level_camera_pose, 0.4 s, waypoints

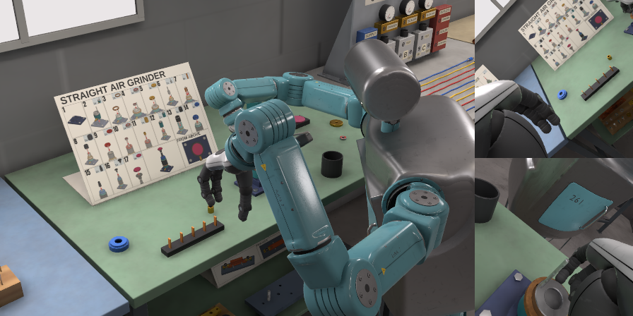R 53 800 1432, 10 99 9, 69 -1 -73, 31, tips 14 16 110, 17 79 112, 6 45 63. L -21 570 877, 0 100 1, 66 0 -75, 56, tips 15 -12 124, 21 -82 125, 4 -83 125. Base. Camera 861, -1 48 88, 100 1 0
R513700608510599509569499427031t500500500i500500500m500500500 L495643469500600501566500425056t500500500i500500500m500500500 B500500500

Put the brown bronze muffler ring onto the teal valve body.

R513701608511599508569498427017t501521494i503478493 Lm500500499
